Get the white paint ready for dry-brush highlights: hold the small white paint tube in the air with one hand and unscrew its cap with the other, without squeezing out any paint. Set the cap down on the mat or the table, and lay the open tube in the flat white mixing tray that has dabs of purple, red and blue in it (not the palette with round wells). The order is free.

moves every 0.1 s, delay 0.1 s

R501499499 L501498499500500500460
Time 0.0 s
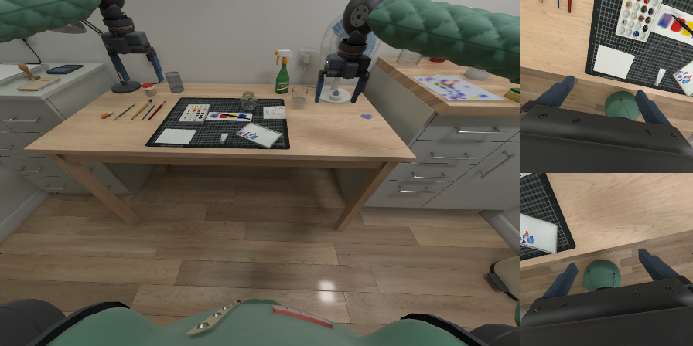C548 R561569393500600500600500498110e662530318 L398559411500600500600500498110e329522306

L511504497500500500460
L525514495500500500460
L539522494500500500460
L548528493500500500472e516503523
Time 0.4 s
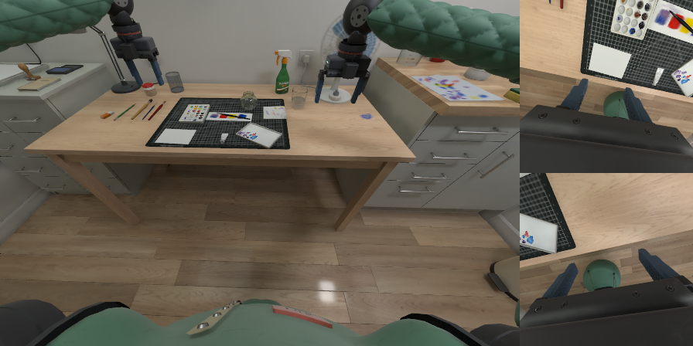C548 R561569393500600500600500498110e662530318 L402562411500600500600500498064e330523307

L551530492e518501524
L551530491
L551530491
L552531491
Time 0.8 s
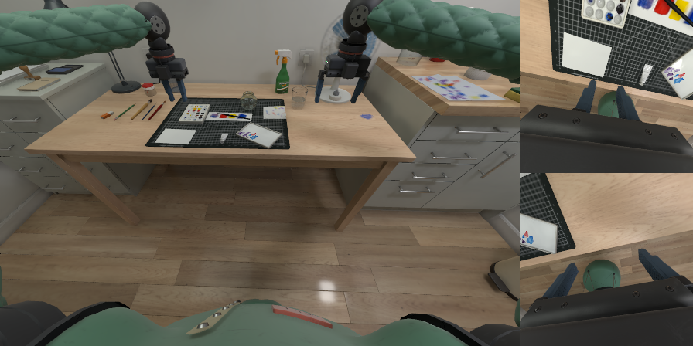C548 R561569393500600500600500498110e661530318 L426577407500600500600500498036e336524316

L551532492e526507530
L550533491e528506530
L547533492e527510529
L544536492e528514529
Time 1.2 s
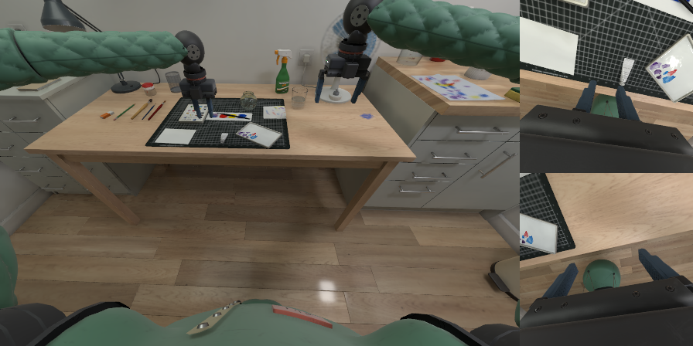C548 R561569393500600500600500498110e661530318 L448592404500600500600500498036e346526327

L532536494e522516523
L515530497e514516515
L504520499
L500509499
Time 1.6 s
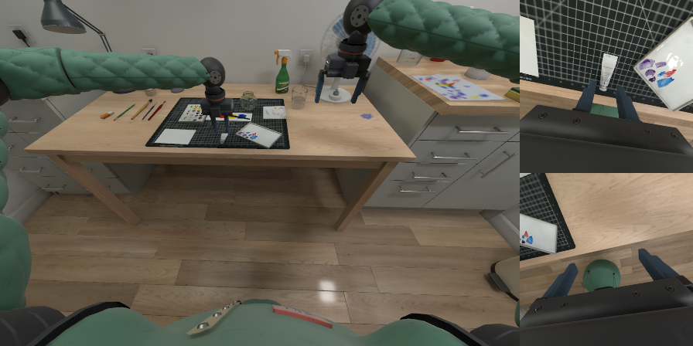C548 R561570393500600500600500498110e661530318 L459607402500600499600500498036e353531335

R499498499
R499498499 L499499499
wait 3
L500498499
hold
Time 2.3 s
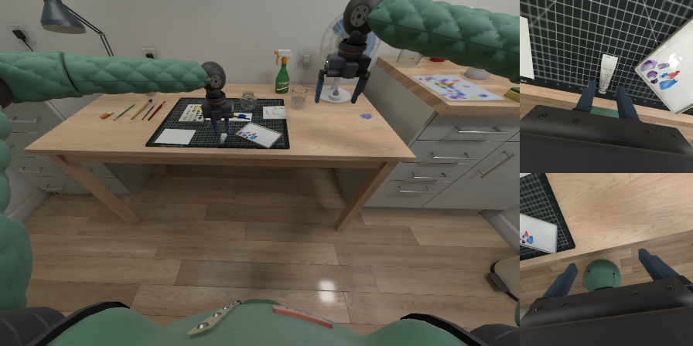C548 R561569393500600500600500498110e661530318 L459608403500600500600500498036e353533336

L500497498
hold
hold
hold
L498509500501500500496
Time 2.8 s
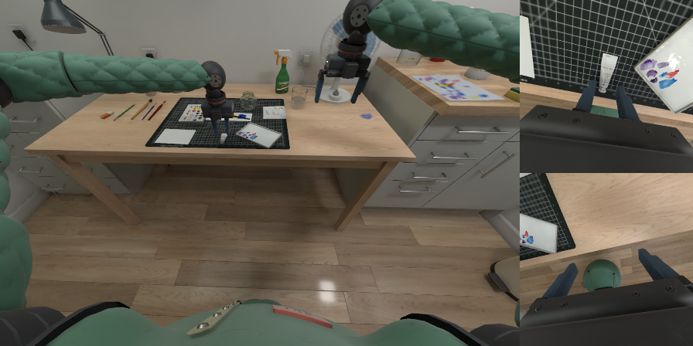C548 R561569393500600500600500498110e661530318 L459608402500600500600500498036e353532336

L497520500
L497521500500500500496
L497513500
L498507499
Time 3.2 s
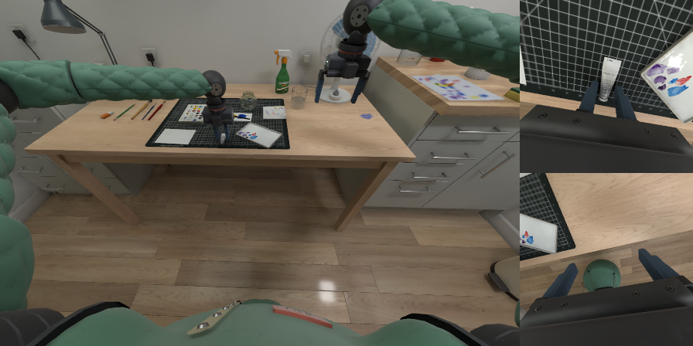C548 R561569393500600500600500498110e661530318 L458615403500600500600500498030e353536336

hold
hold
L500498499500500500496
hold
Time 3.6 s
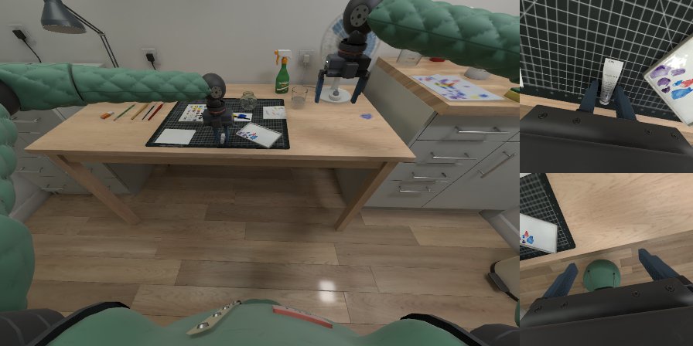C548 R561569393500600500600500498110e661530318 L458617403500600500600500498026e353537336

L500498499500500500496
hold
L500499499500500500496
Le505500504
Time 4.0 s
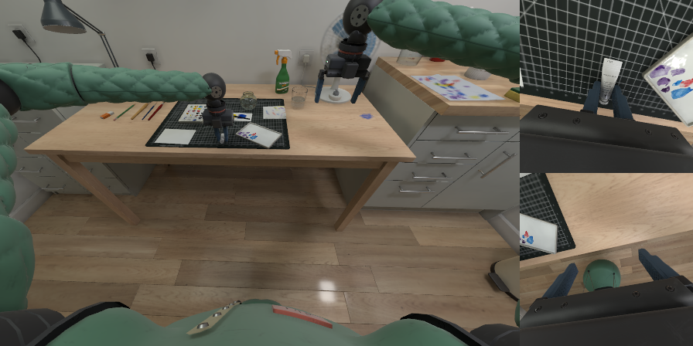C548 R561569393500600500600500498110e661530318 L458617403500600500600500498022e353537336

hold
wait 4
L499499500
hold
hold
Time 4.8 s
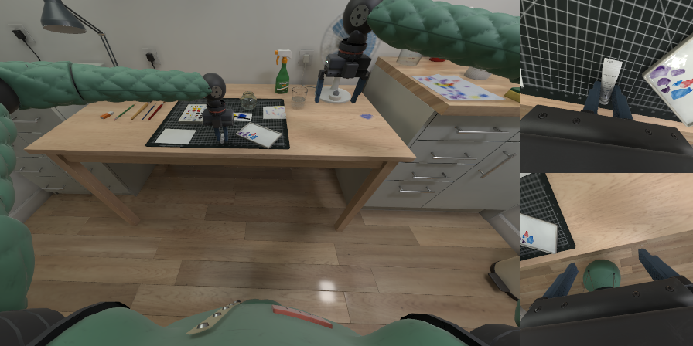C548 R561569393500600500600500498110e661530318 L458617403500600500600500498021e353536336

hold
R483501502500506506460 L500485500500499499500
R466503506499513511460 L501471501500496497500
R455504509498517515460e485511519 L502467504500489491500
R449505510498520517460e485513519 L503471508500481485500e488502490
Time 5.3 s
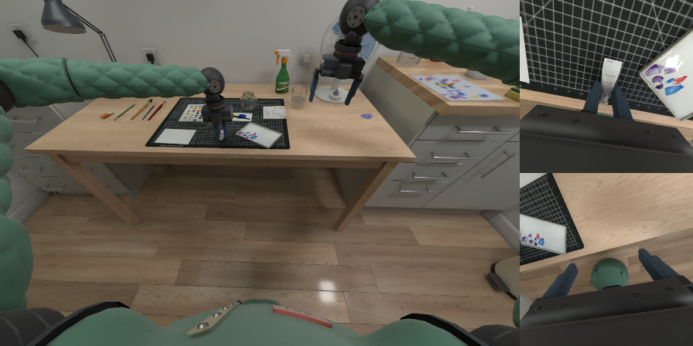C548 R556570394494600500600506492110e659532321 L458613403501600500600499499021e352534335

R447504510499521518460e484514519 L503479510500478483500
R447504511499521518462 L504484510501478482500
R448504511499521518500 L504490510501478482500
R448504512499521519500 L503491511501477482500
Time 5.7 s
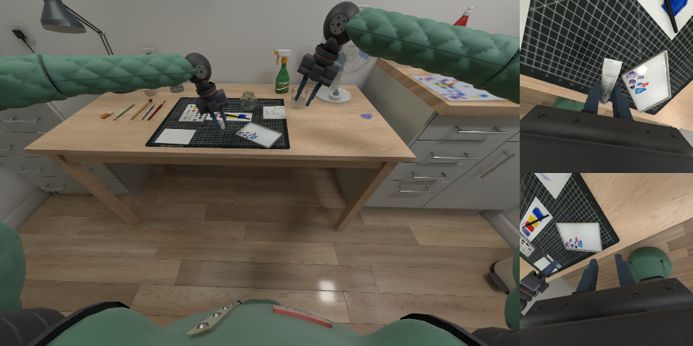C548 R532573399467594503586531459024e654536328 L460602407525597505592475530021e345536329

R449504512499520519500e485518516 L503491512500477482500
R449504512499520519500e482515517 L504491512500478482500
R449503513499521519500e480516518 L503491512501478482500
R450503513499521518500e480518518 L502490511501478482500
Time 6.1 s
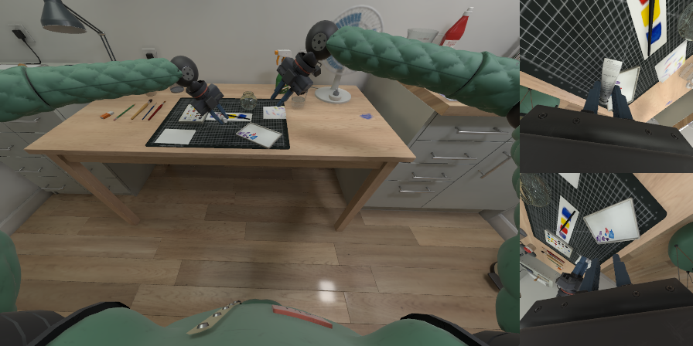C548 R509575405446583514558549436024e648542334 L461598413546587517567453558021e339542323

R450503514499521519500e477517519 L502490512501477482500
R449505514499521519500e472515521 L502490512501477482500
R450508516499519517500 L502491512500478482500e496509495
R450511517499517515500 L501490512500479483500
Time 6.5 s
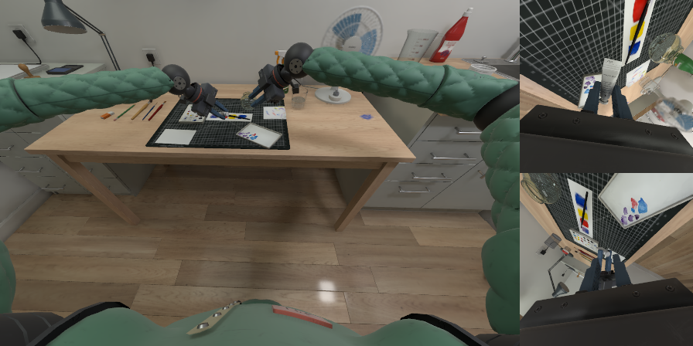C548 R487578411433567531521558421024e639547341 L462595419558573536529439574021e334545317

R462513516500511509500 L501491510501483487500
R475512512501504504500 L502493506501488490500
R489507507 L502495503500494495500
R496502502 L501496501
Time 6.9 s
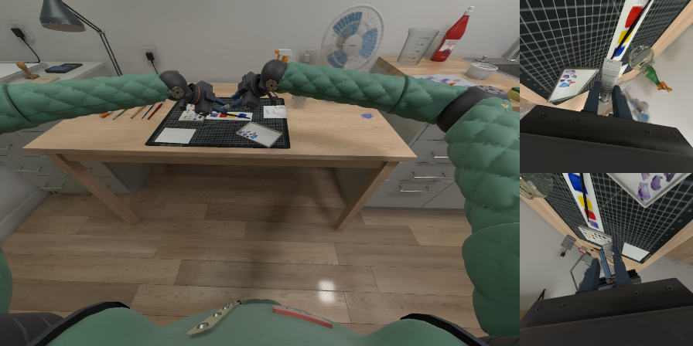C548 R471583418430558541500558419024e627554349 L463591423561560552497436577021e332546314

L501497500
hold
R500499499
hold
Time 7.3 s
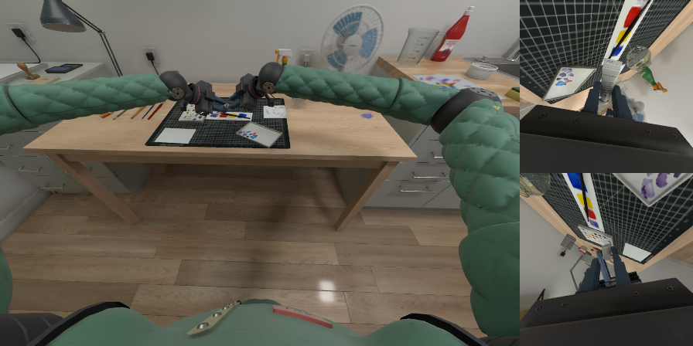C548 R469583419429557542500559419024e625555350 L462591424561559553495437577021e332547314

L501498499
hold
R502498498
R502497497 L501498499500499500500
hold
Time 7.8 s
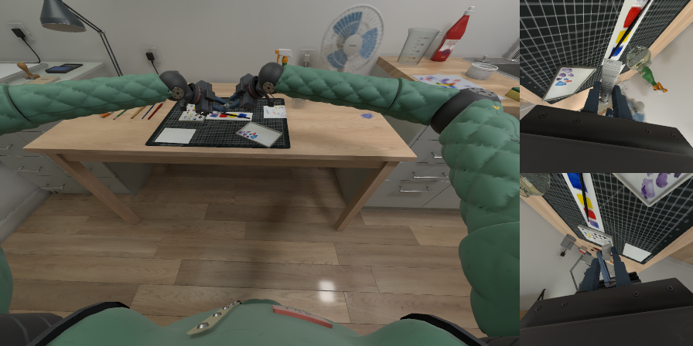C548 R469584419430557542500559419024e626555350 L462591424561559553495437577021e332547314

hold
hold
R495503503e490503505
R489507506499500501500e484506508
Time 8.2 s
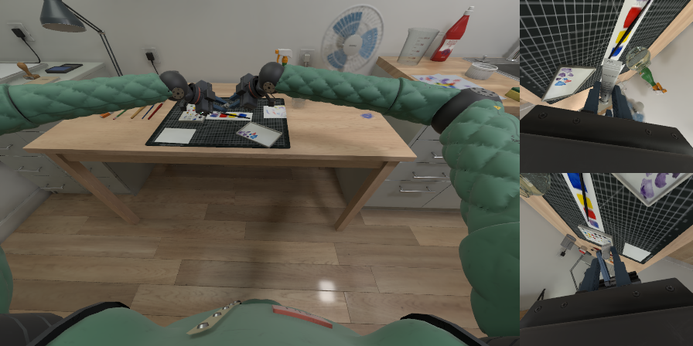C548 R469583418430557542500559419024e626555349 L462591424560559553494437577021e332547314

R488508506e484507508
R492507504500500500500
R497501502
hold
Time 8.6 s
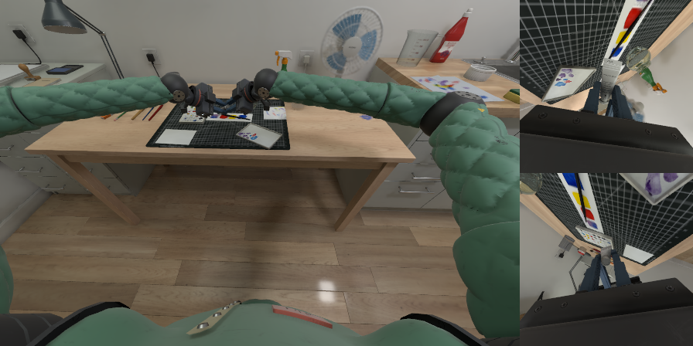C548 R465589421429557541500558418024e621558352 L462593424560559553494437577021e332547314

hold
R501498499500500500495
hold
R500498499500500500495
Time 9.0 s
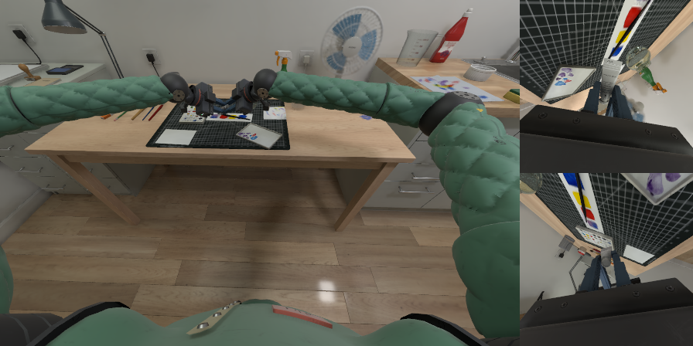C548 R465589421429557541500558419020e621558352 L462592424560559553494437577021e332547314

hold
R501498499500500500495
R501498499
R501498499501500500495
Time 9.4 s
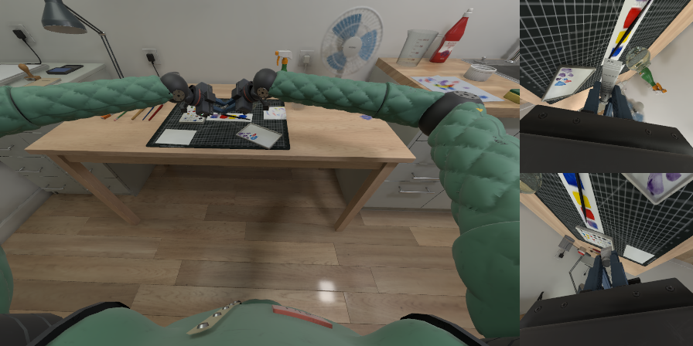C548 R465589421429558541500558419015e621558352 L462592424560559553494437577021e332547314

R501498499501500500504
hold
hold
R500498499507494496500 L501499498499501501500
R500498499516487491500 L501499498498502501500
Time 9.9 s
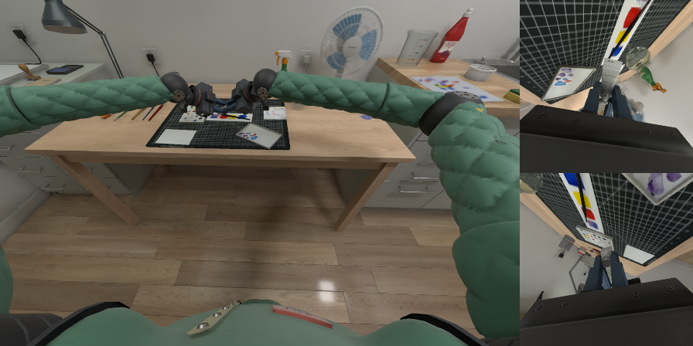C548 R465589421429557541500558419015e621558352 L462592424560559553494437577021e332547314

R501498499526479485500e497483503 L501499499497503502500
R501498498534473480500 L501499498495504503500
R501498498536470478500e494471502 L501498498495504504500
R501498498538469477500 L501498499495504504500
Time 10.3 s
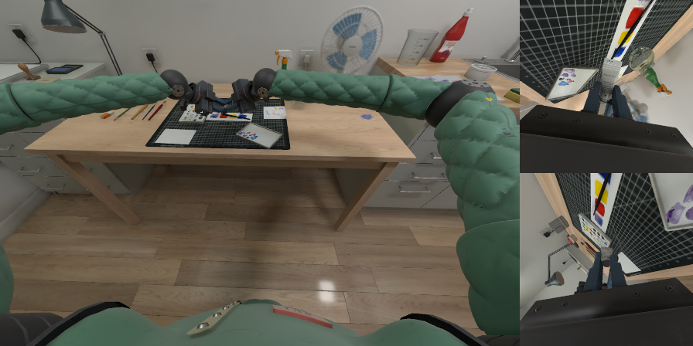C548 R465588422429557542528577442015e621550352 L462592424561562549498439579021e333546315

R501498499537469478500e493471501 L501499499495504503500
R501498499538469477500 L501499499495504503500
R501498498539469477500e489469501 L501499499495504503500
R501499498538469477500 L501499498495504503500
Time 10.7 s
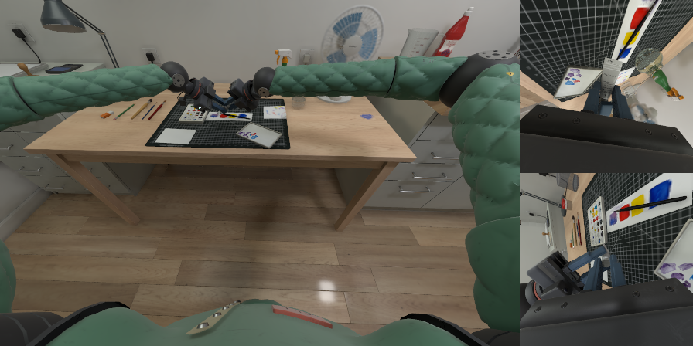C548 R464588422429557541568570521015e619536352 L462592424561569539507447584021e335545318

R501498498538469477500e485465500 L501498499495504504500
R501498498538469477500 L501498499495504504500
R502498498537470477500 L501498499495504503500
R501499499538469477500e477458497 L501498499495504503506
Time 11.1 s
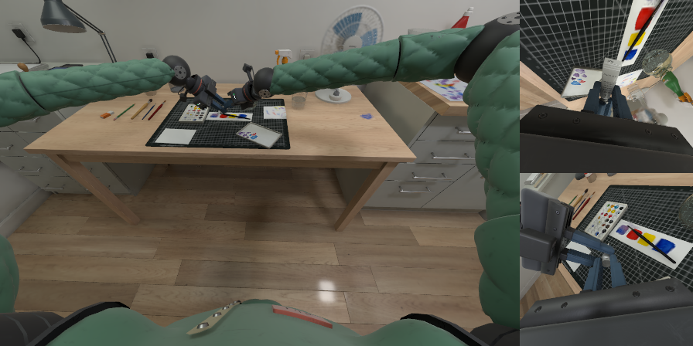C548 R464588421429557542563525573015e616521350 L462592423559575530514453587021e338544321

R501499498538470477500 L500499498495504503500
R501498498539469476500 L500498498495504503500e511499512
R501499498538470477500 L500499498495504504500
R502498499538470477500 L501498498495504504500
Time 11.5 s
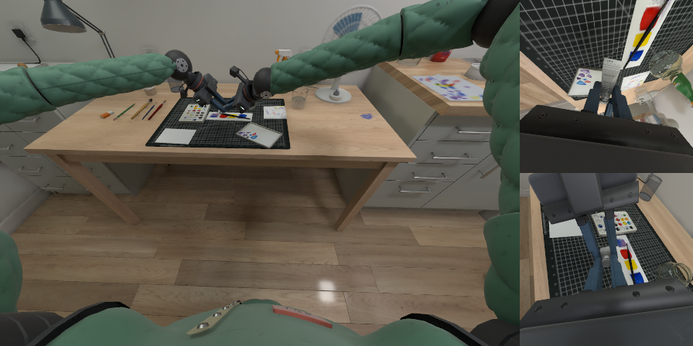C548 R464588421429557541513453587015e608504348 L462592423558579519522462590021e340543324

R502500499537469477500 L501500498494504504500
R501498499537469477500 L501498499495504503500
R500498498537470478500 L500498498495505503500
R501498498538470478500 L501499498495505504500
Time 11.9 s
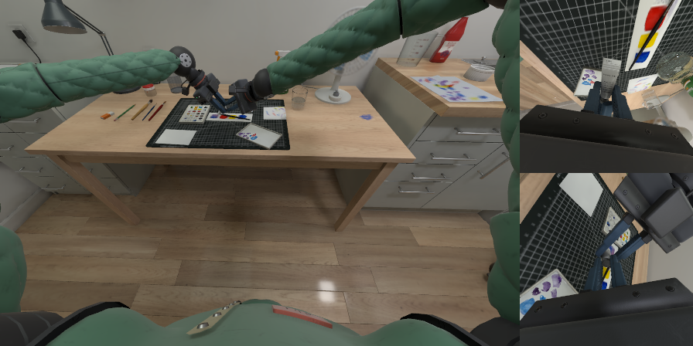C548 R465589421429557541458419541015e599491345 L462593423554583509529471591021e344543327

R502498499538470478500 L501498499495504504500
R501498499537470478500 L501498499495504503500
R501498499537470478500 L500498499495504503500
R501498499537470477500 L500498498495504503500
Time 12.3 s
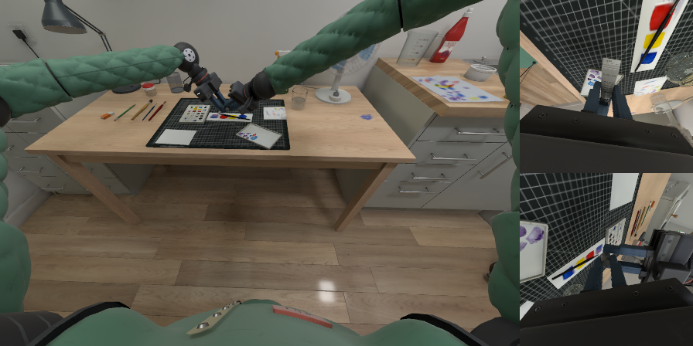C548 R465589421429557542430436469015e596488344 L462593423551586499537480591021e348542331

R501499499538469477500 L500498498495504504500
R501499499538469477500 L501499498495504504500
R502498499538470478500 L501498499495504503500
R501498499537470478500 L500498499495504503500e515500512
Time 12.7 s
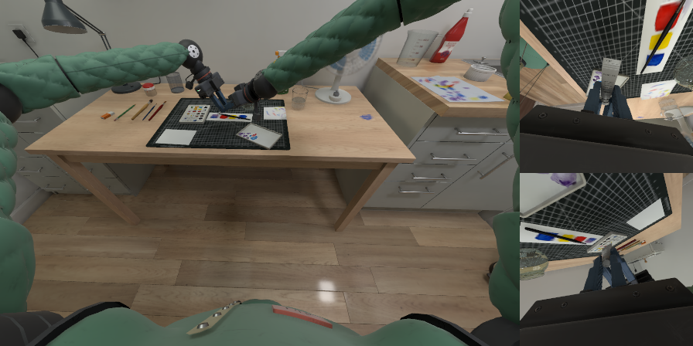C548 R465589421429557541446493416015e593485343 L462593423546588489544489589021e352541335

R501498499538469477500 L500498499495504504500
R501498498537470477500 L501498499495504504500
R501498498538470478500 L501498498495504503500
R500498498538469477500 L500499499495504503500
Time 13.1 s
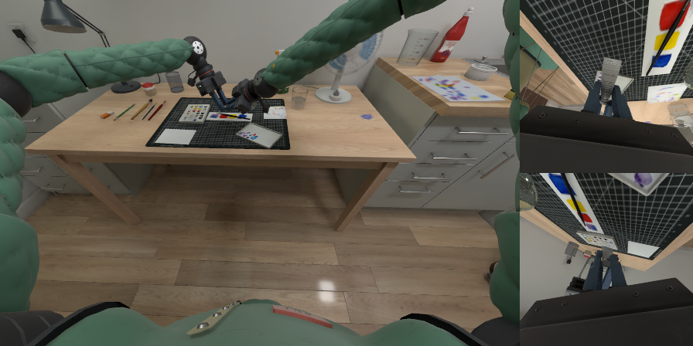C548 R465588421429557542494554416015e590481342 L462592422541589479549498587021e356539338

R501498499538469477500 L501499499495504503500
R501498498537469477500 L500498499495504503500
R501498498537469477500e499509505 L501498499495504504500
R500498498538469477500 L500498499495504504500e519501513
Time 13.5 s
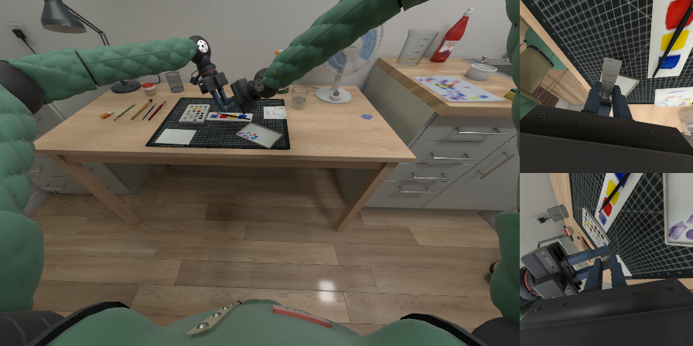C548 R465588421429557542542581459015e586478340 L462592422536588471554506584021e361539342

R501498498538469478500e492504504 L500498499495504504500
R500498498537469478500 L500497499495504503500
R501499498538469477500e485499502 L500498499495504503500
R501499498537470477500e479496500 L500498499495504503500
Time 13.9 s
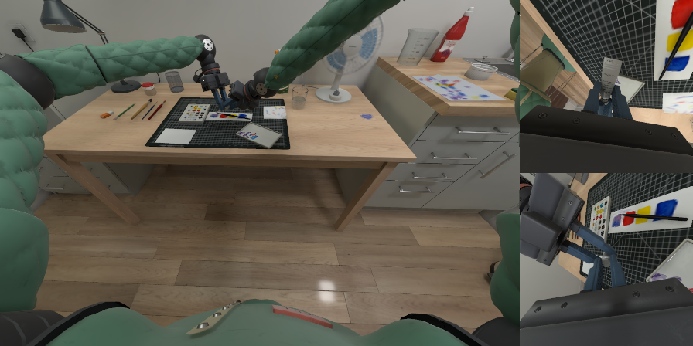C548 R465588421429557541570559540015e580473338 L462592422529587460559516579021e366537345

R501499498532474480500e485500502 L500498498496504503500
R501498498526480484500e492504505 L500498498497503503500
R503498497514489492500e500508506 L502498499498502502500
R504496497505496497500 L502498499
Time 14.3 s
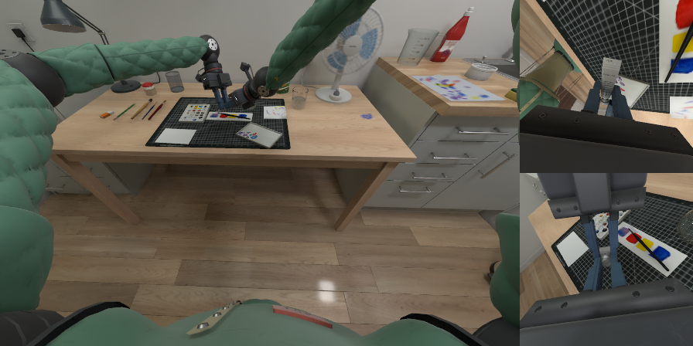C548 R465588421429557541555509583015e572468335 L462592422523585454562523575021e370537348

hold
hold
hold
hold
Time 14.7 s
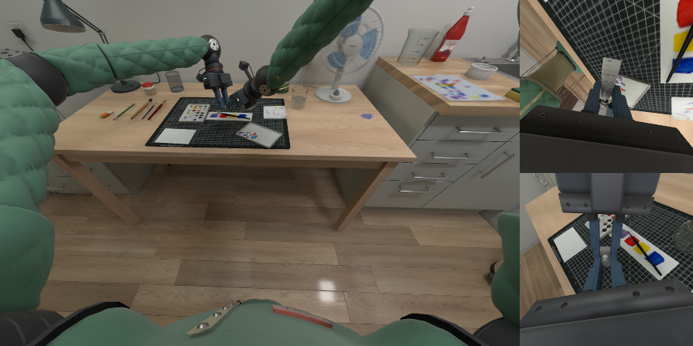C548 R466587421429558541553503585015e572466334 L462592422522585453563525574021e371537348

hold
hold
R499499497
R499499496e506513510 L502498498
Re507513510
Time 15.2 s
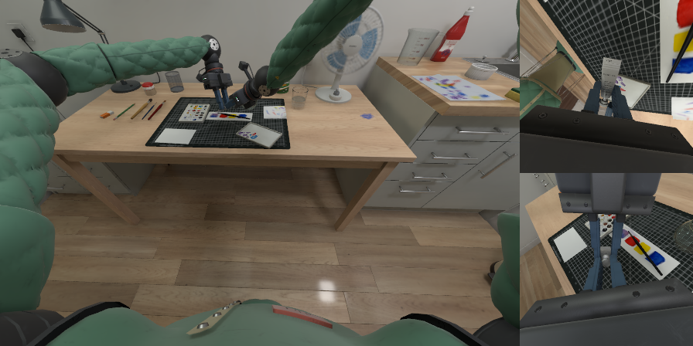C548 R466587421429557541553504585015e571466334 L462592422522585453563525574021e371537348

L501498499
hold
hold
R505495495 L500499500
R511491492 L498500500
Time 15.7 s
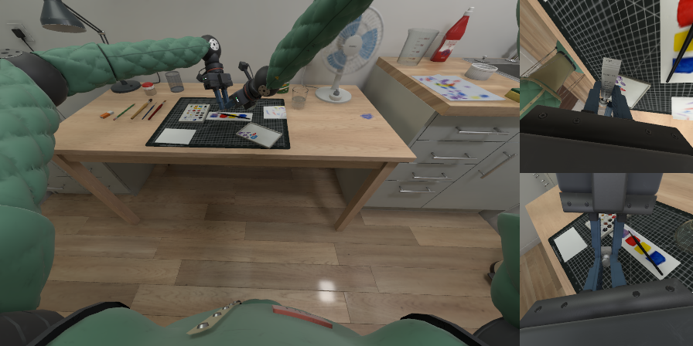C548 R466587420429558541553504585015e572466334 L462592422522585453563524574021e371537348

R515493492499501499500 L499500500
R517498494497502497500e525513507 L500499500
R517501495496502496500e527515508 L500499500
R517502493496502497500e531519509
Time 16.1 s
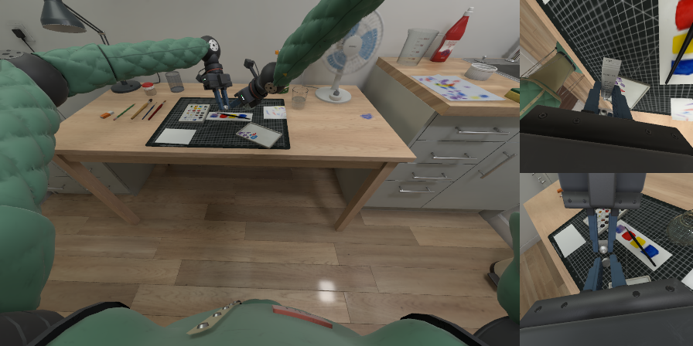C548 R472585418432561541554505584015e577465332 L461592422522585453563524574021e371537348

R515503493496503497500e555539517 L500499499
R526503497495505494500e576556520 L505499497502501500500
R548509497489508489500 L517498494506503502500
R564515493484510485500e584570510 L528497489510505504500e513492506
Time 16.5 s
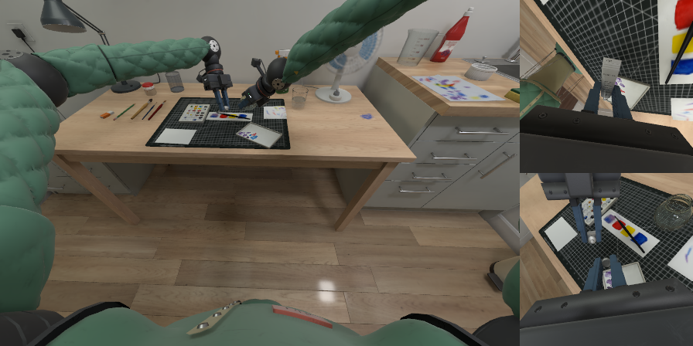C548 R483587418440569540560506580015e597473334 L463593422522586454564523573021e371537348

R570515494482511484500e567565505 L538496486514507505500e516488507
R570516495482512483500e550559504 L541496484516508505500e518488508
R569516495482513482500e536551503 L542496484517508504500e521487509
R570518495481513482500 L543497484517508504500
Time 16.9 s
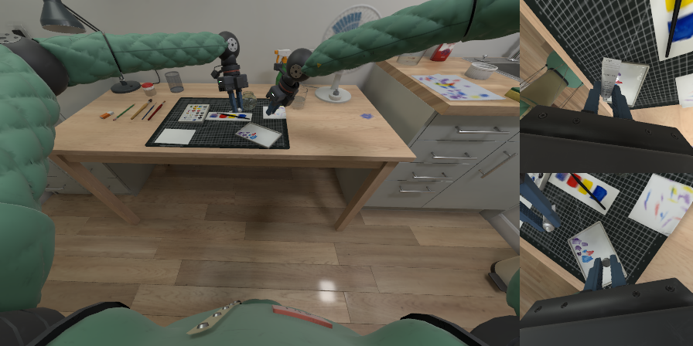C548 R512594417466590528575508565015e627497334 L478592416511595472570513570021e374531350

R567520495481512482500e511523503 L542501484516507505500
R561523495483511483500e505522507 L539509485515507505500
R551532496486509486500e501525510 L532523489512506503500
R536534497490507490500e501533512 L522535492508504502500
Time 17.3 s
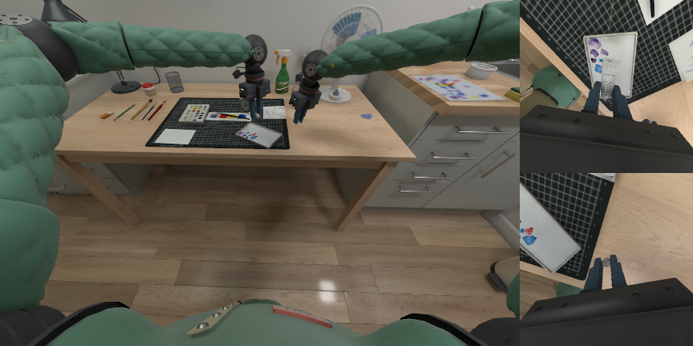C548 R541604415493600507587503550015e636508333 L496595411501600494577503564021e383524353

R516528498495503494500e498529512 L510540496504502501500
R502518500e494518511 L502537498
R497511499e493510509 L499528498
R498506498 L499516498
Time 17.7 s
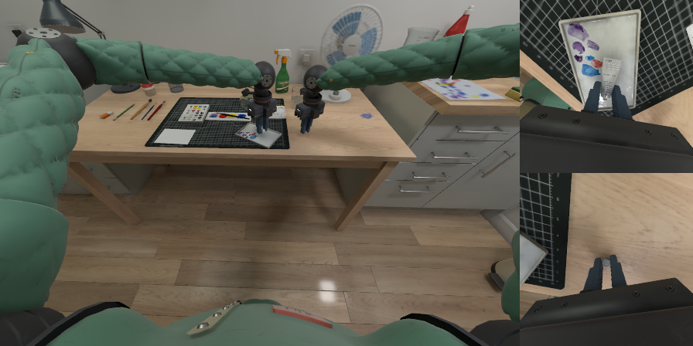C548 R548615415500600500589500546015e638517335 L500612409500600499579501562021e388530356

R500502498 L499508499
R500501499 L499503499
hold
hold
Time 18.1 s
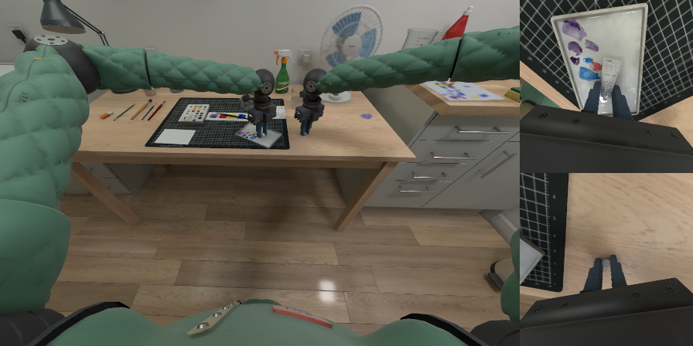C548 R548617415500600500589500546015e638518336 L500616409500600500579500562021e388532357

hold
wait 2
L498499500
L497499500
hold
